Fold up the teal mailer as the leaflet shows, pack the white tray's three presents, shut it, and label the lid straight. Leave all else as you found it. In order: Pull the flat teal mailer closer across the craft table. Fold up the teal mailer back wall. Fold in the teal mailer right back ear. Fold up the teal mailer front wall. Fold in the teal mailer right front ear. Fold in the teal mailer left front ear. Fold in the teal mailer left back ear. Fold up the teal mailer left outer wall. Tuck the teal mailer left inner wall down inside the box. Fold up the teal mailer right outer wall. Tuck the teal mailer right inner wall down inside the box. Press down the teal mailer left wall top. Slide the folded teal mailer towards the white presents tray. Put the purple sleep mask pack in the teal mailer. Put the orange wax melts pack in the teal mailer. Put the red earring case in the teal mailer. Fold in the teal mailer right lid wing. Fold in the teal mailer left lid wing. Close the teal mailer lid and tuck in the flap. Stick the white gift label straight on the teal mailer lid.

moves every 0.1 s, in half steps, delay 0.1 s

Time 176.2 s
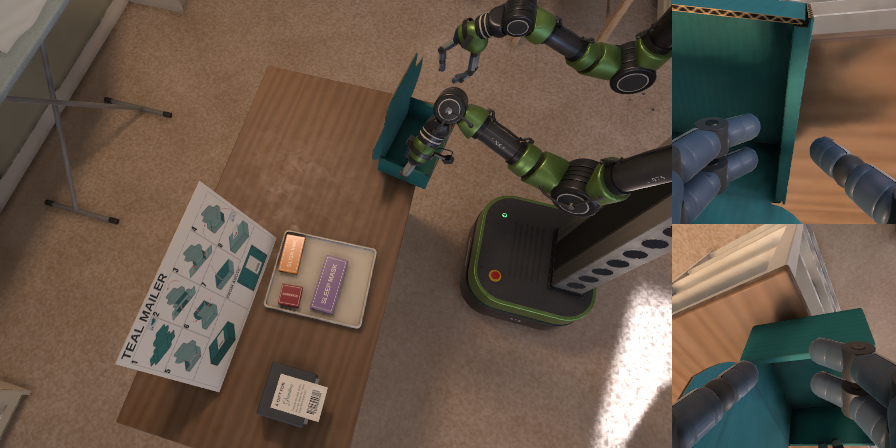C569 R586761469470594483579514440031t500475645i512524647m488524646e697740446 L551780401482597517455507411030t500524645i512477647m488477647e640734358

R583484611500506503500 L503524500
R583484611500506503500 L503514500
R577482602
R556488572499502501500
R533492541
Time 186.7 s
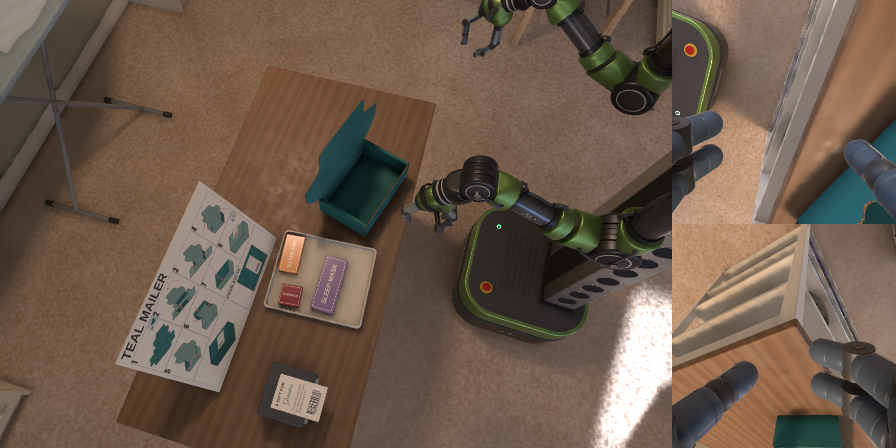C569 R598758481466593484573515433031t500475645i512524647m488524646e691740426 L555771354500600500400500508075t500547646i512455647m488454647e650740324

B521562476
B522566475
B523568474
B524569474
B523568474
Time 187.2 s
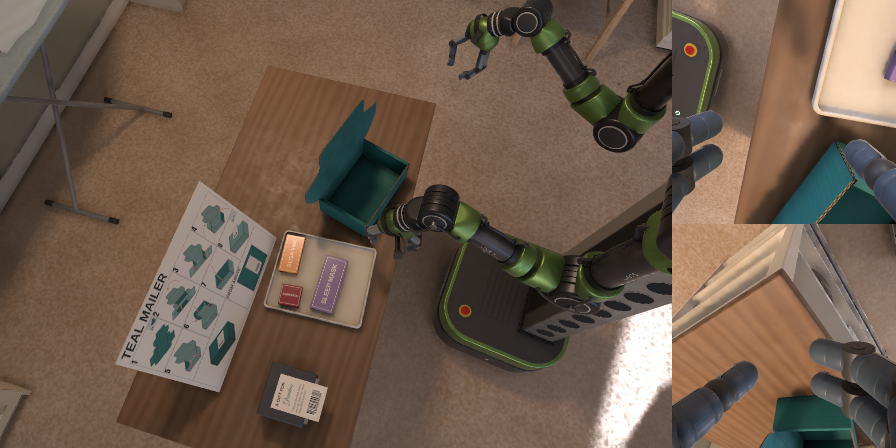C569 R585758461465593487566515426031t500475645i512524647m488524646e673740398 L531771338500600500401500517075t500547646i512455647m488454647e623740300

B522565474
B521562476
B520557478
B517551480
B515544483
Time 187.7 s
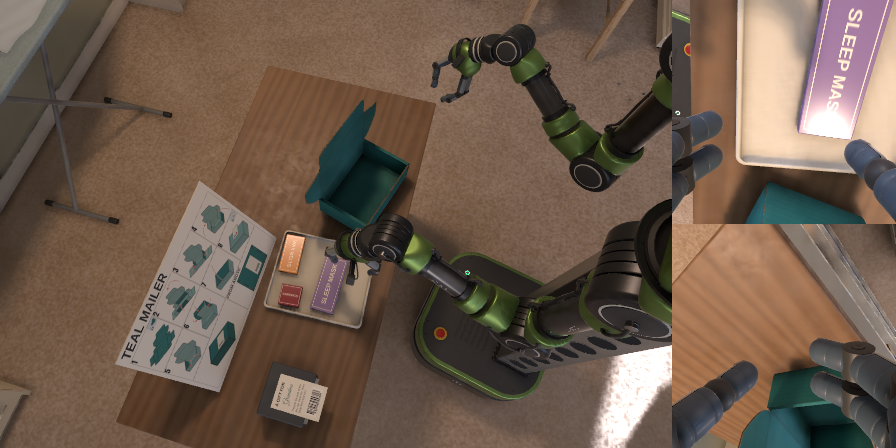C569 R572758443464593491560515421031t500475645i512524647m488524646e655740373 L508771326500600500403500525075t500547646i512455647m488454647e597740280

B512537486
B509528489
B506518493
B503508497
hold
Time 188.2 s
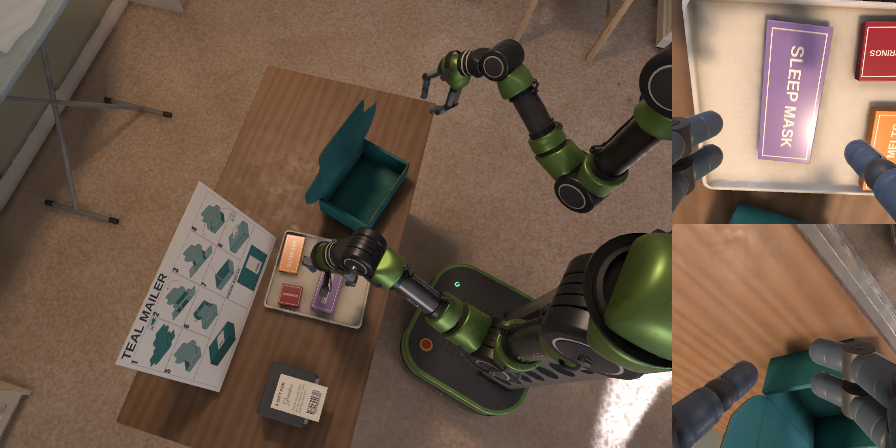C569 R566757436464593492557515419031t500475645i512524647m488524646e646740364 L498771322500600500404500528075t500547646i512455647m488454647e586740273

hold
hold
hold
hold
L491534495
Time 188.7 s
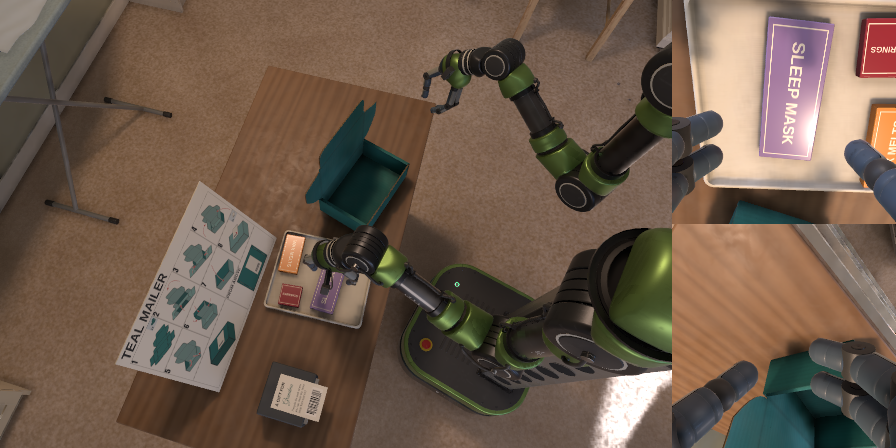C569 R567758437464593492557515419031t500475645i512524647m488524646e647740364 L499771322500600500404500528075t500547646i512455647m488454647e586740273

L487568496
L484600497500502500500
L487610496
L493602496
L497588497
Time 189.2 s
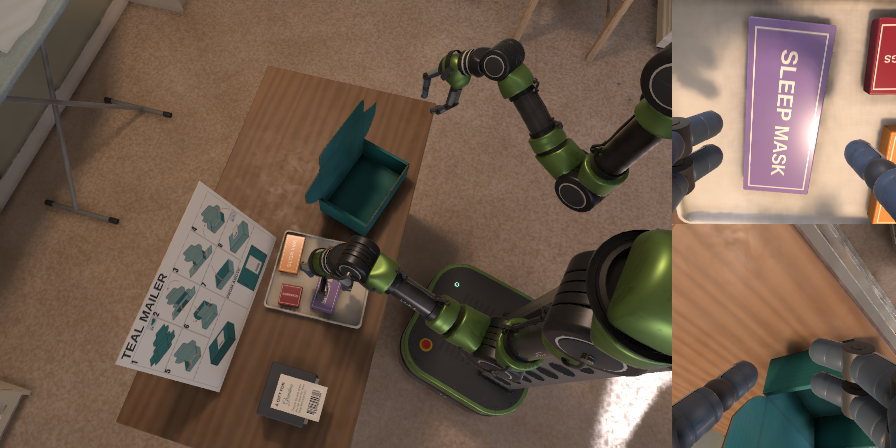C569 R567758437464593492557515419031t500475645i512524647m488524646e647740364 L496788322500600500404500529075t500547646i512455647m488454647e586740272

L501558499
hold
hold
L501502499
hold
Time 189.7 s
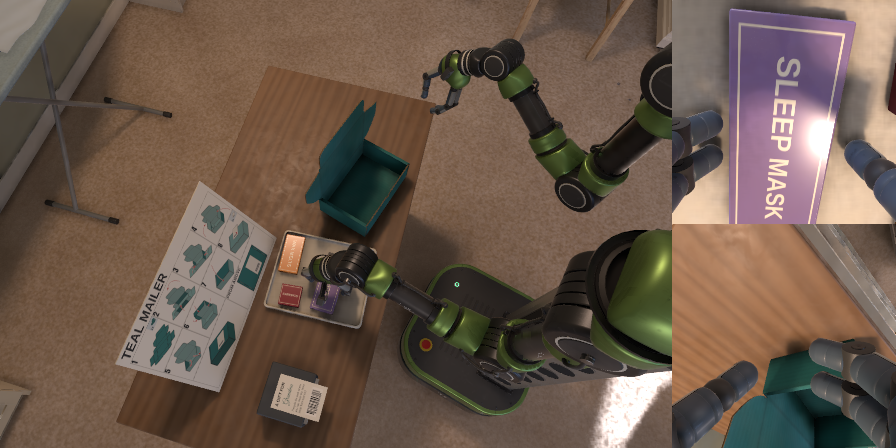C569 R567758437464593492557515419031t500475645i512524647m488524646e647740364 L496795322500600500404500529075t500547646i512455647m488454647e587740272

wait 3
L500498500
hold
hold
Lt500496500i500505500m500504500
hold
Lt500496500i500505500m500504500
Lt500495500i500505500m500505500
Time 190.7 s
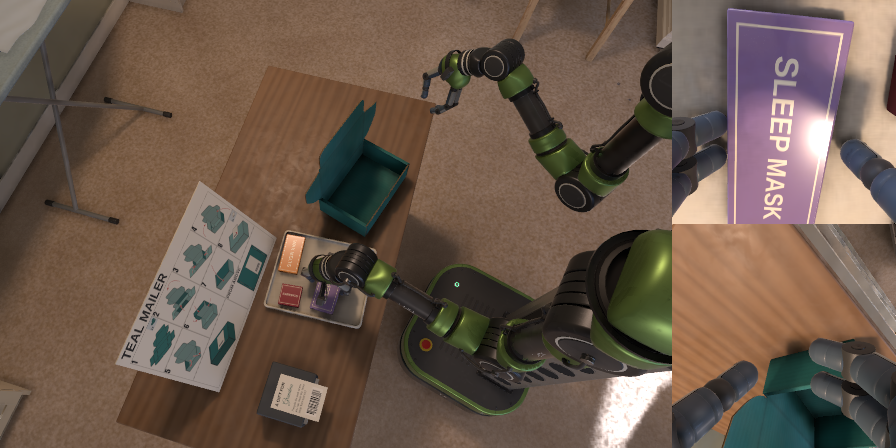C569 R567758437464593492557515419031t500475645i512524647m488524646e647740364 L496795322500600500404500529068t500543646i512459647m488458647e587740272

Li500505500m500505500
Lt500495500i500505500m500505500
Lt500495500i500505500m500505500
Lt500500499i500501500m500505500
Lt500497499i500502499m500502499
Lt500491499i500506499m500505499
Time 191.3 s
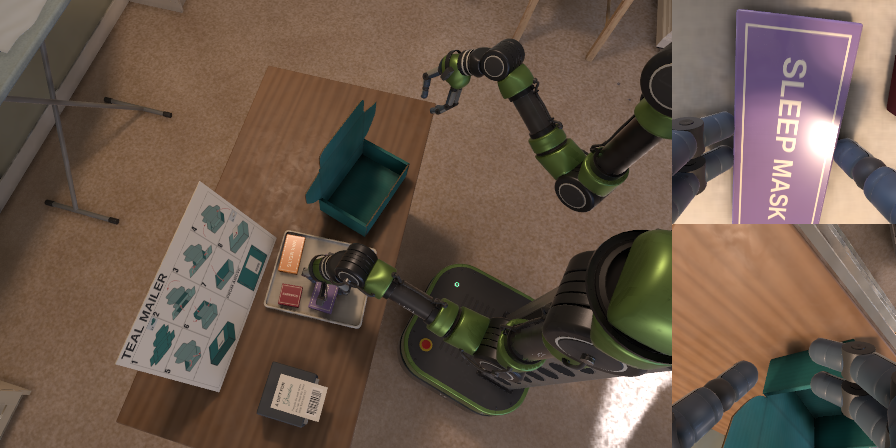C569 R567758437464593492557515419031t500475645i512524647m488524646e647740364 L496795322500600500404500529060t500540646i512463647m488463647e587740272

Lt500486498i500510499m500509499
Lt500486498i500510499m500510499
Lt500486497i500512498m500512498
hold
Lt500487498
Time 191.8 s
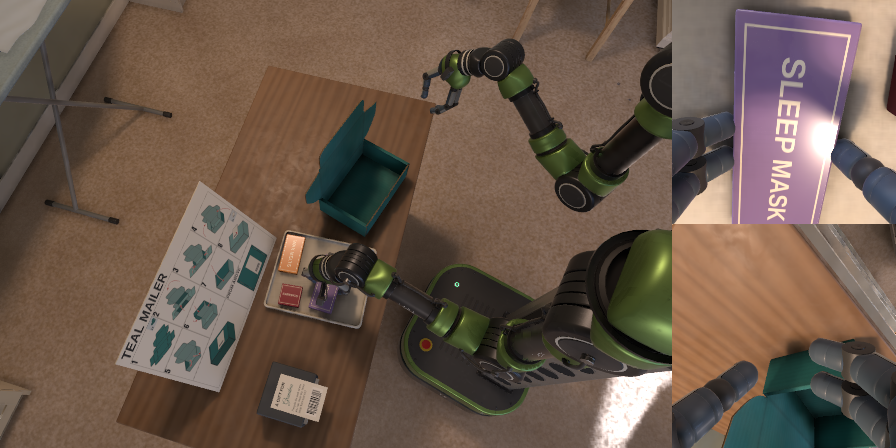C569 R567758437464593492557515419031t500475645i512524647m488524646e647740364 L496795322500600500404500529056t500537645i512464646m488464647e587740272

hold
L500492500
L500480500
L502448504500502500500
L506406511500508500500
L513376528500512500500
L521364551500514500500
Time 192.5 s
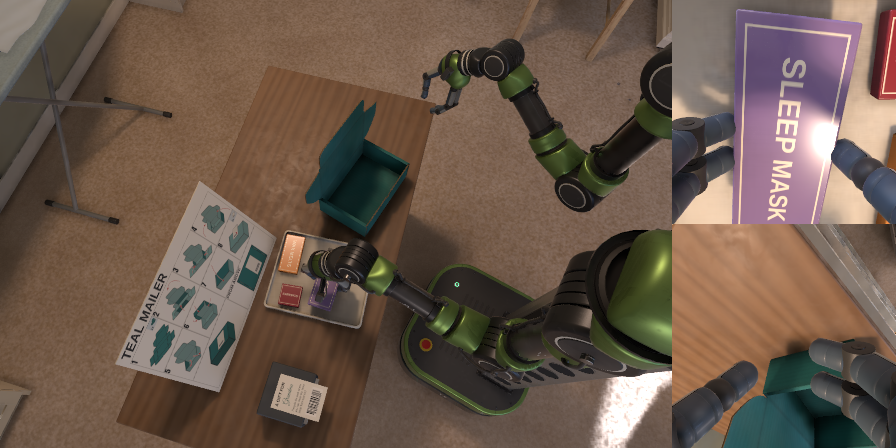C569 R567758437464593492557515419031t500475645i512524647m488524646e647740364 L496784323500600500405500532056t500537645i512464646m488464647e586740273

L532380581500514500500
L541410610500516500500
L550446632501516499500
L555476645501516499500
L558498650501516499500
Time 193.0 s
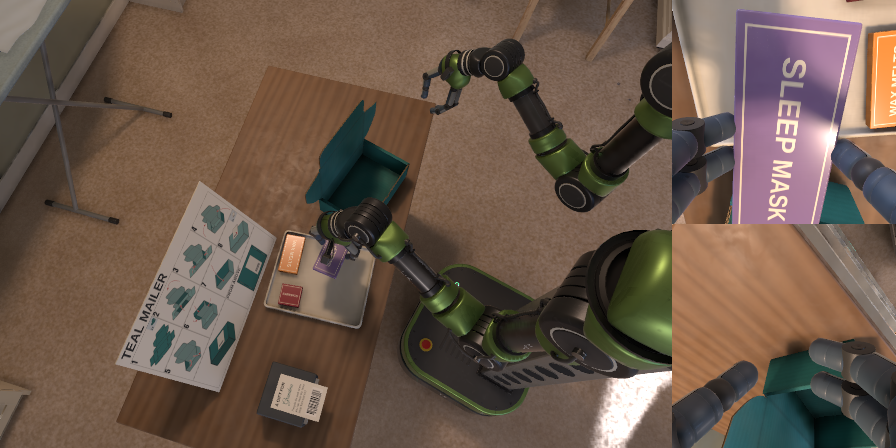C569 R567758437464593492557515419031t500475645i512524647m488524646e647740364 L504767344499600500409499541056t500537645i512464646m488464647e579739280

L560510651501516499500
L558514653501516499500
L558516653500516500500
L558516653500516500500
L558516653501516499500
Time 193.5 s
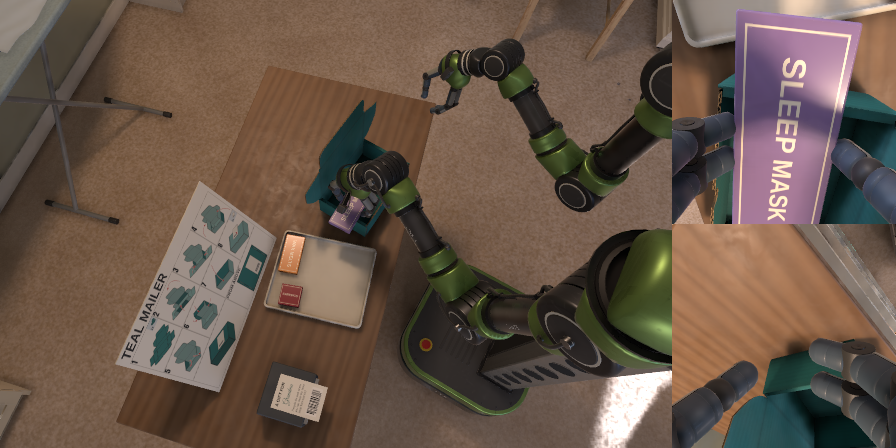C569 R567758437464593492557515419031t500475645i512524647m488524646e647740364 L515770373500600499414500551056t500537645i512464646m488464647e574737294

L550512626503512500500
L534506582503508500500
hold
L506500511
hold
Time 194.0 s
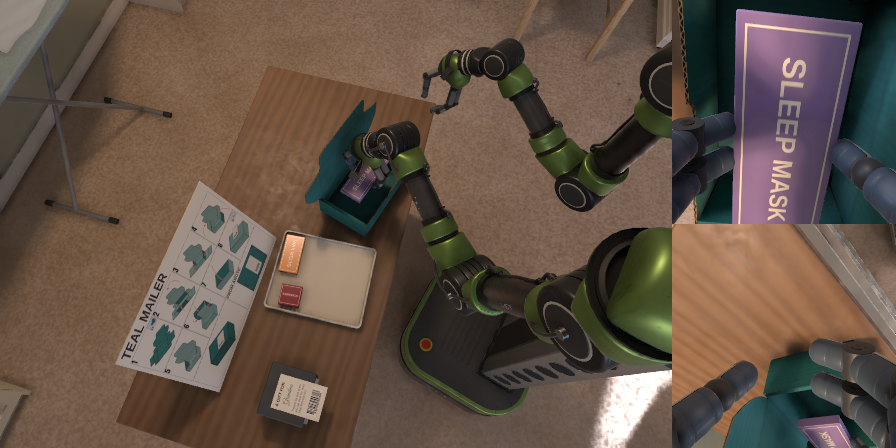C569 R567758437464593492557515419031t500475645i512524647m488524646e647740364 L521772390500600500417500556056t500537645i512464646m488464647e572733303

hold
hold
L501534499
L501568499
L501600496
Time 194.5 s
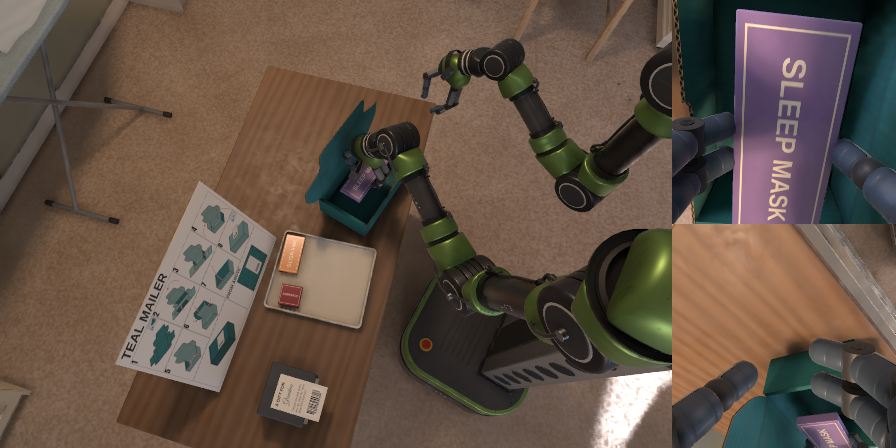C569 R567758437464593492557515419031t500475645i512524647m488524646e647740364 L521776390500600500417500556056t500537645i512464646m488464647e572734303

L501608496
L501600496
L503586497
L503556497
hold
